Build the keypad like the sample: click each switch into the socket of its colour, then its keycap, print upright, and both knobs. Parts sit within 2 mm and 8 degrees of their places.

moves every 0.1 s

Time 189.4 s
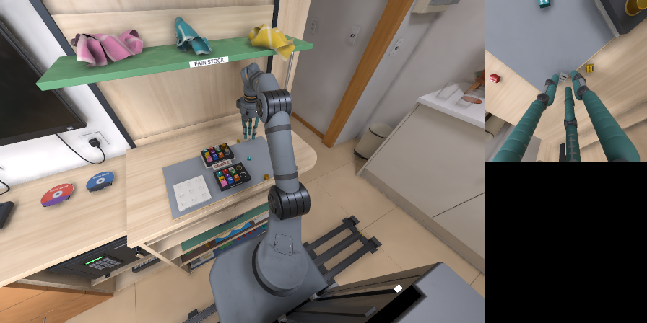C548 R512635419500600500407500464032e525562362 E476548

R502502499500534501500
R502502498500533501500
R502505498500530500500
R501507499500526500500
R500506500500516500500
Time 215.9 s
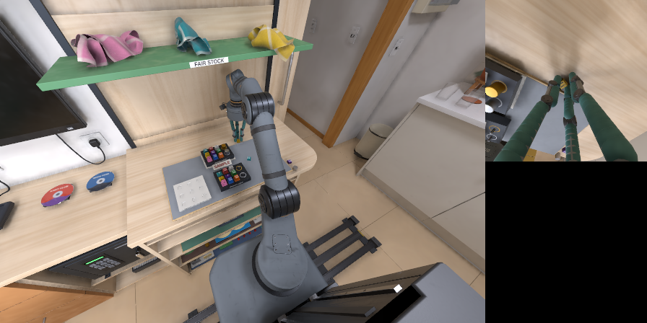C548 R496641422500600500483500599021e513566366 E476548

R500490500
R504487493
R510489481
R515492470
R518495464
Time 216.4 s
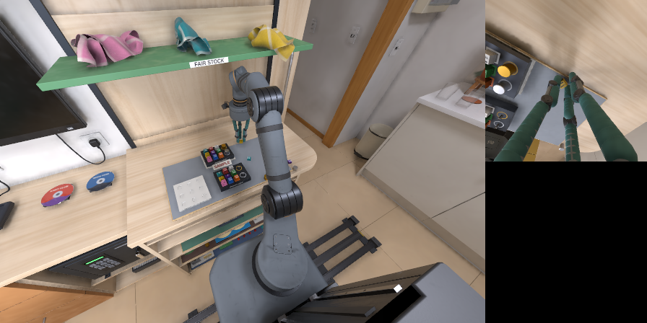C548 R501636412500600501483499599021e517558358 E476548

R517499465
R514503471
R509506481
R504508492499500500500
R501507498
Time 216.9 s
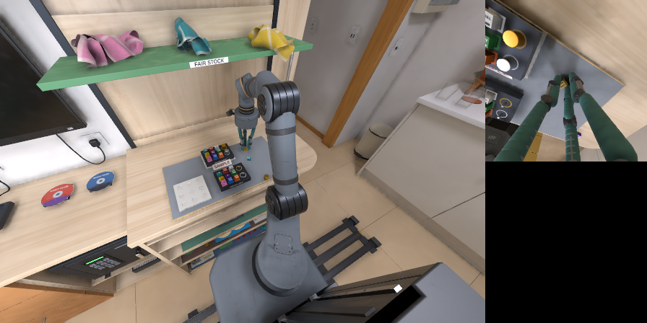C548 R506638401500600500483500599021e523550347 E476548

hold
hold
hold
R500500501500500500511
hold
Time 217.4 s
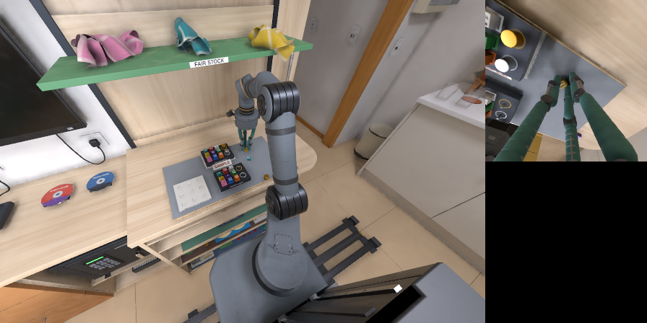C548 R506639401500600500483500599024e523551347 E476548

hold
hold
R500498500
R500490500
R501483499
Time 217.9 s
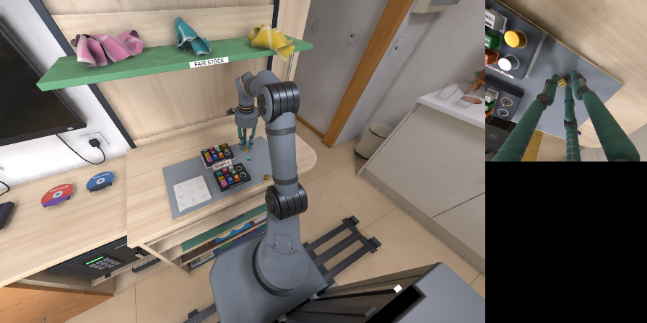C548 R506636401500600500483500599032e523550347 E476548

R505486494
R509492491
R509496491
R505498494
hold
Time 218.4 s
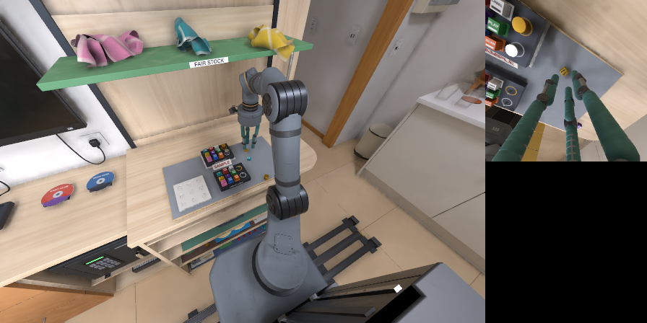C548 R509632398500600500483500599032e526548343 E476548

hold
R501500500
R501500500
hold
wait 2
R497503500500490500500
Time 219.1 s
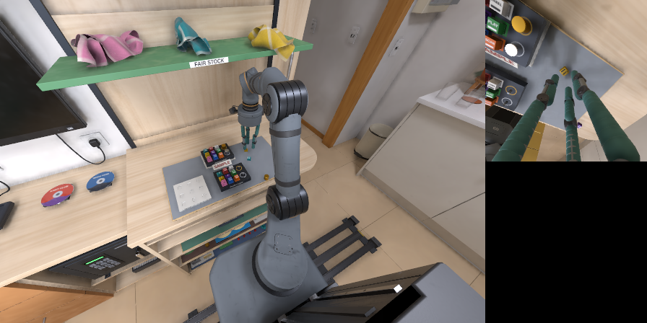C548 R510632398500600500483500599032e526548343 E476548

R494507501500480500500
R492509502500476500500
R493508502500477500500
R495507501501484500500
R497507500500491500500
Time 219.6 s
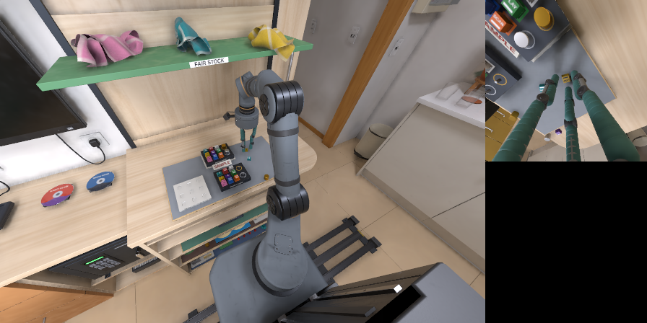C548 R506636398500600500448500586032e525549345 E476548

R499506500500496500500
R500504500
R500502500
hold
hold
